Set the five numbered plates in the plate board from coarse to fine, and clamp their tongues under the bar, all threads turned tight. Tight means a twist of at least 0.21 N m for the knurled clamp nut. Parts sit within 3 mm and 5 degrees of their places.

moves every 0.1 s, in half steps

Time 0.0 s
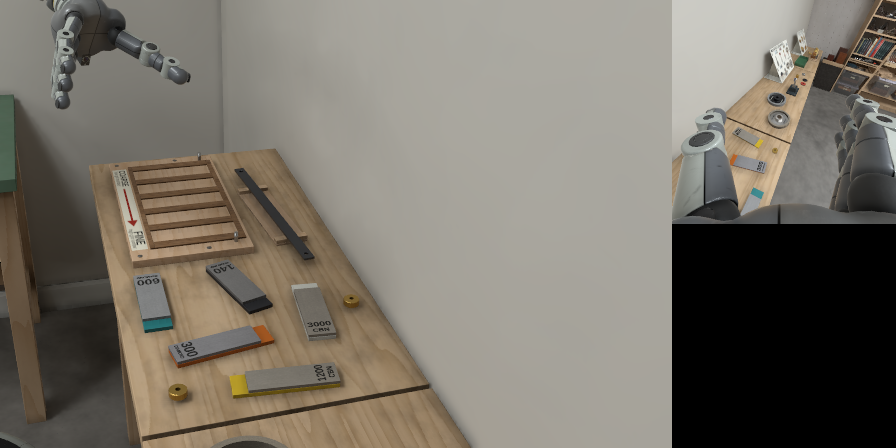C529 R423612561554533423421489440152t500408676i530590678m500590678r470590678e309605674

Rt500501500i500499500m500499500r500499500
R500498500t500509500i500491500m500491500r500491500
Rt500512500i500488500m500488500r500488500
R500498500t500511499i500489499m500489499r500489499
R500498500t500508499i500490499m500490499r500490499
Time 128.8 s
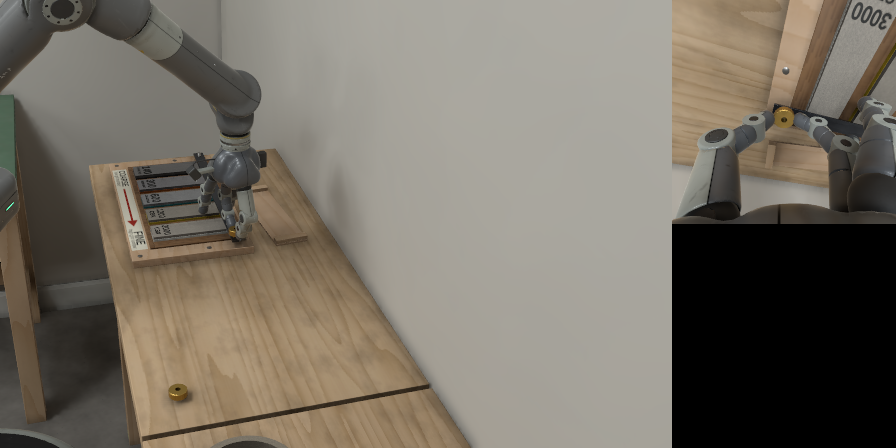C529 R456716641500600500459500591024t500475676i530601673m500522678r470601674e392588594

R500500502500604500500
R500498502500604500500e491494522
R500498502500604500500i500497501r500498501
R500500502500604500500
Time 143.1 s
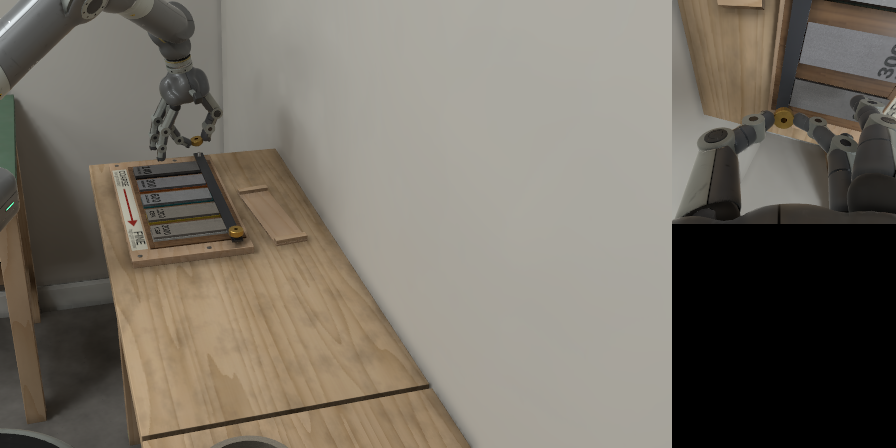C529 R422706731513599511412517456023t500475675i530595676m500522678r470595676e387597634

R494532562489484504500
R497532540494490499500
R500528518499496498500
R499516506
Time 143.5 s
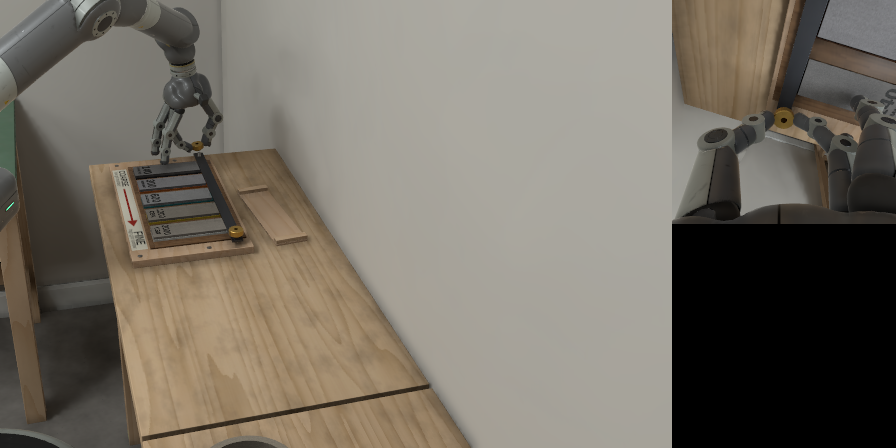C529 R422713739512599506415514450023t500475675i530595676m500522678r470595676e388608646

hold
hold
hold
hold
R502502499
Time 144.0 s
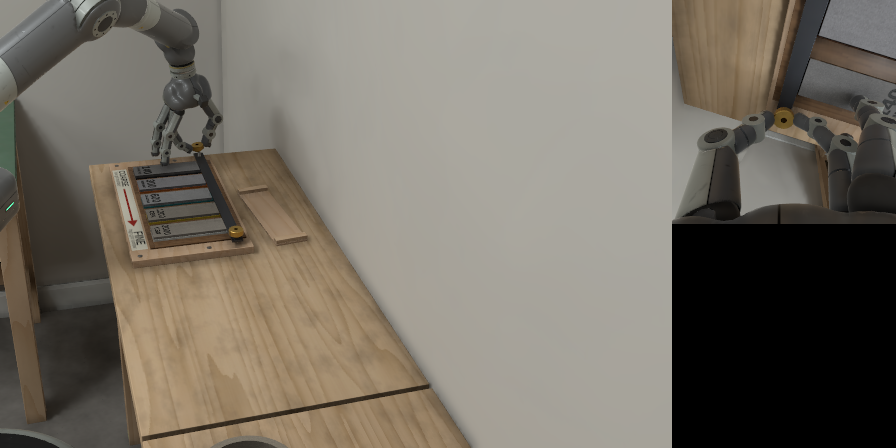C529 R422713739512599507415514450023t500475675i530595676m500522678r470595676e388608646

R502504499
R500506500
R500504500
R500504500
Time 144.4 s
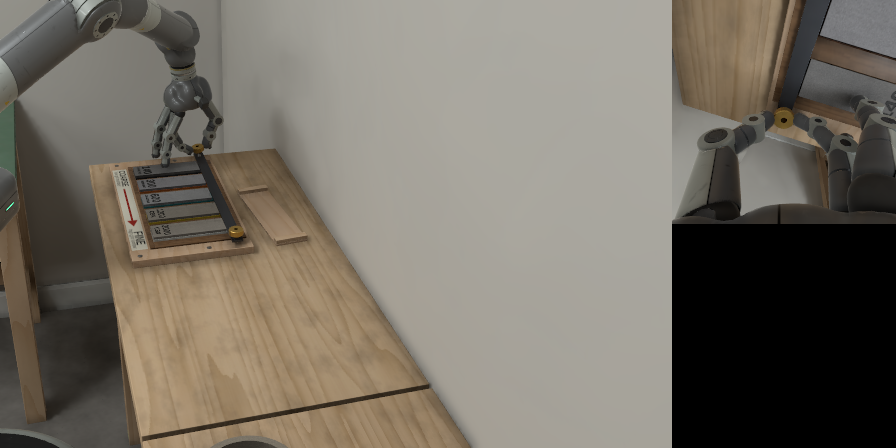C529 R422714739512599507415514450023t500475675i530595676m500522678r470595676e388609646

hold
R502502500
hold
R502502500
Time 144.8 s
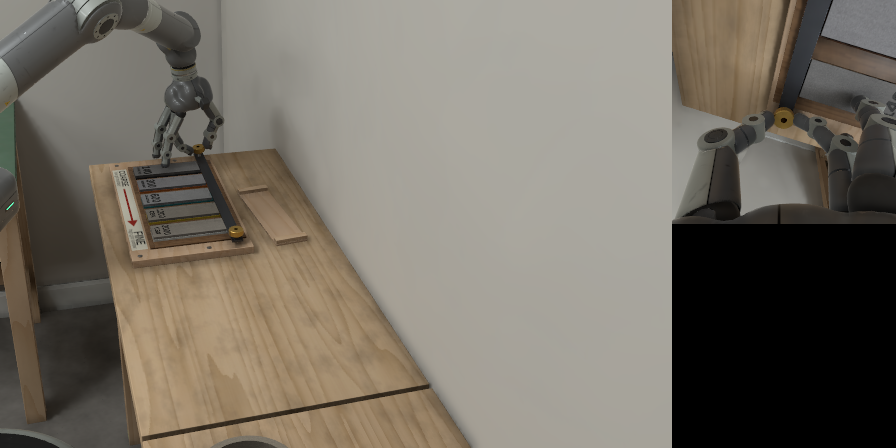C529 R422715739512599507415514450023t500475675i530595675m500522678r470595676e388610646

R502502500500500500500
R504502501497500505500
R504502501493500513500
R505502503492500515500
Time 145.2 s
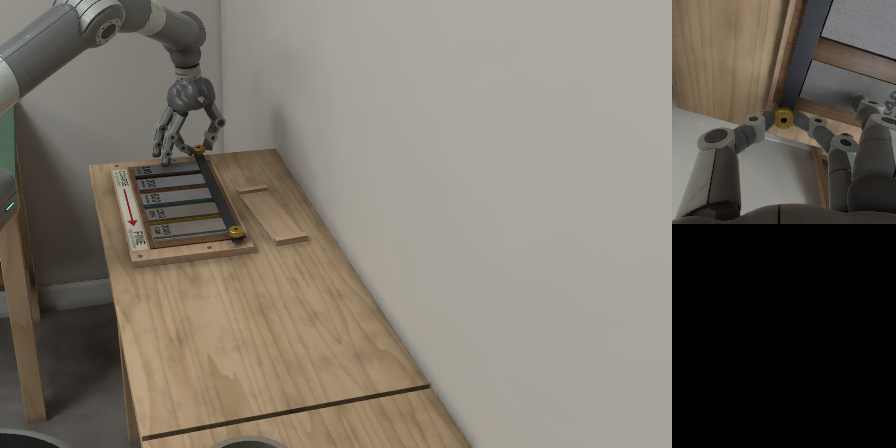C529 R423715739507600504414508449023t500475675i530595676m500522678r470595676e389613648

R503502503493500513500
R502500500496500509500
hold
hold
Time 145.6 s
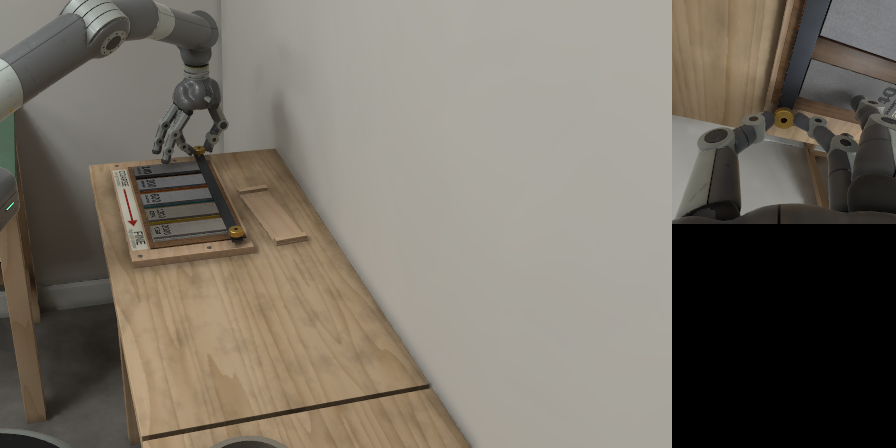C529 R423715740499600500414499449023t500475675i530595676m500522678r470595676e390618651

hold
hold
R500498500500524498500
R498498500500550498500
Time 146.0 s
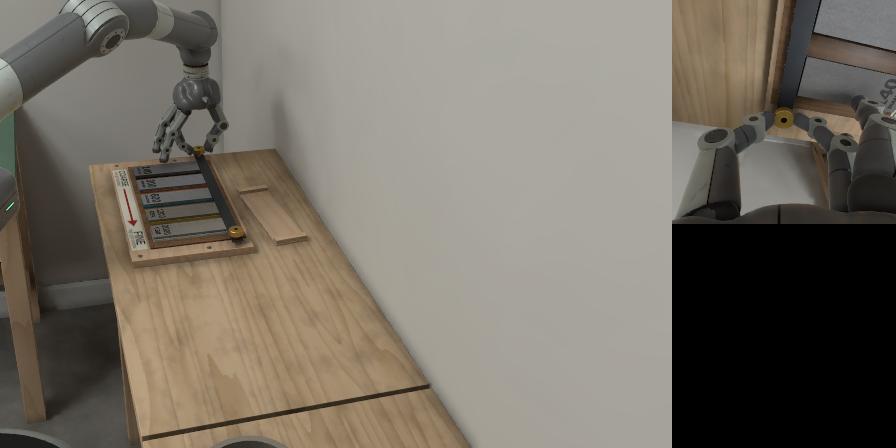C529 R423715740500600500408500461023t500475675i530595676m500522678r470595676e390618651

R498498500500572500500
R500498500500590500500
R500498500500598500500
R498498500500598500500
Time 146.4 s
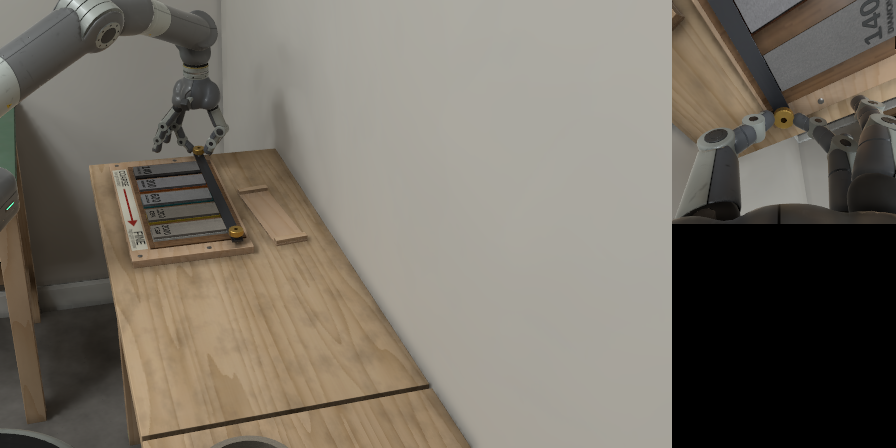C529 R423715740500600500404500529023t500475675i530595676m500522678r470595676e387616652

R500498500500598500500
R500498500500598500500
R498498500500598500500
R500498500500598500500
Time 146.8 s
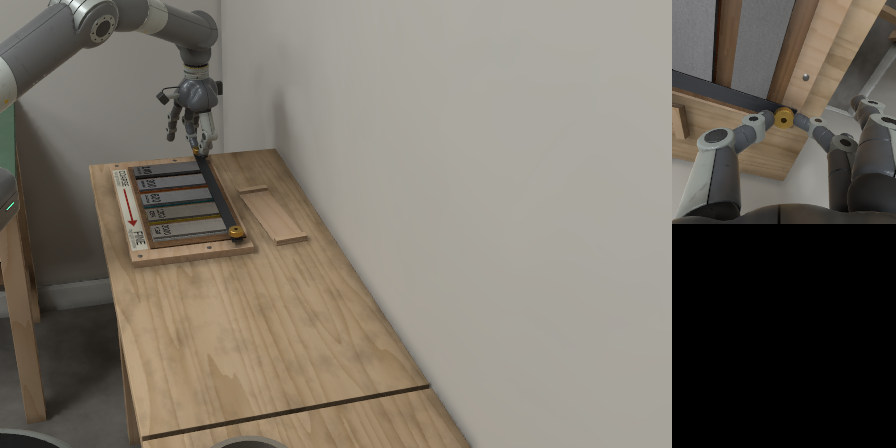C529 R423716740500600500451500587023t500475675i530595676m500522678r470595676e384615654

R500498500500598498500e493496504
R500498500500598498500
R500498500500598500500
R500498500500598500500
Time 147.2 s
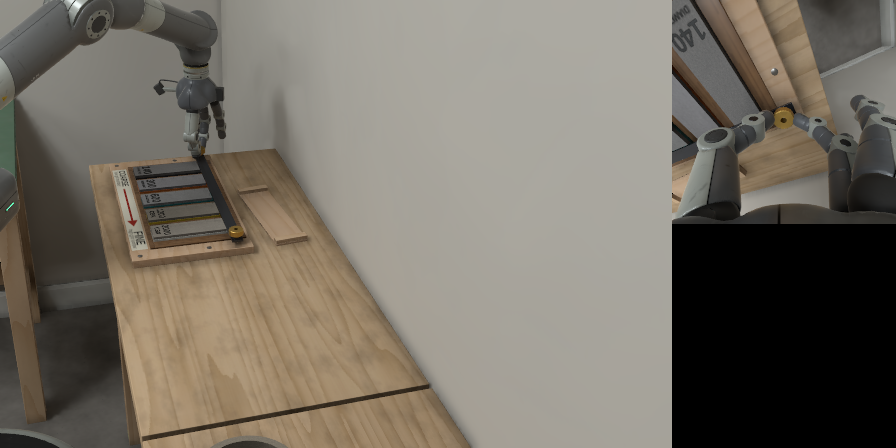C529 R423716740500600500526500597023t500475675i530595676m500522678r470595676e382614656

R500498500502598500500
R500498500502598500500
R500498500500600500500
R500498500500602500500
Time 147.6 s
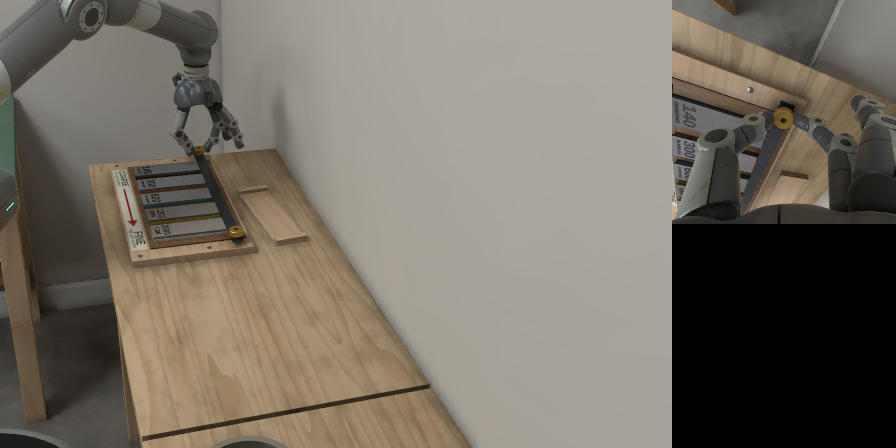C529 R423716740500600500581500559023t500475675i530595676m500522678r470595676e378613658

R500498500500604500500
R500498500500604500500
R500498500500602500500
R500498500500602498500
